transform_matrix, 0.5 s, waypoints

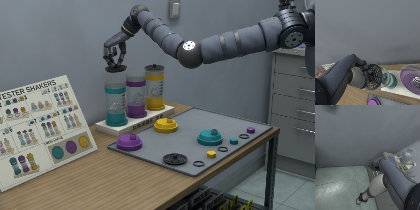R 588 -31 449, 0 0 -100, 100 0 0, 96, tips 15 -12 123, 21 106 124, 4 106 125, -13 107 122, -28 104 102. L 457 751 280, -1 -1 -100, -34 -94 1, 4, tips 15 -35 124, 23 -54 125, 6 -54 125, -10 -43 56, -22 -42 51. Base. Camera -1439 1007 738, 93 -21 -31, -22 -98 0
right matrix: 0.000 1.000 0.001 0.588 1.000 0.000 -0.001 -0.031 -0.001 0.001 -1.000 0.449; gripper: 0.096; thumb: 0.015 -0.012 0.123; index: 0.021 0.106 0.124; middle: 0.004 0.106 0.125; ring: -0.013 0.107 0.122; little: -0.028 0.104 0.102
left matrix: 0.939 -0.344 -0.007 0.457 -0.344 -0.939 -0.010 0.751 -0.003 0.012 -1.000 0.280; gripper: 0.004; thumb: 0.015 -0.035 0.124; index: 0.023 -0.054 0.125; middle: 0.006 -0.054 0.125; ring: -0.010 -0.043 0.056; little: -0.022 -0.042 0.051
base: 0.000 0.000 0.000

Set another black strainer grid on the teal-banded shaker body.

right matrix: 0.000 1.000 0.000 0.589 1.000 0.000 0.000 -0.031 0.000 0.000 -1.000 0.449
left matrix: 0.939 -0.344 -0.006 0.466 -0.344 -0.939 -0.002 0.754 -0.005 0.004 -1.000 0.280; gripper: 0.000; thumb: 0.014 -0.044 0.121; index: 0.022 -0.049 0.124; middle: 0.006 -0.048 0.123; ring: -0.010 -0.042 0.057; little: -0.021 -0.041 0.052
base: 0.000 0.000 -0.001
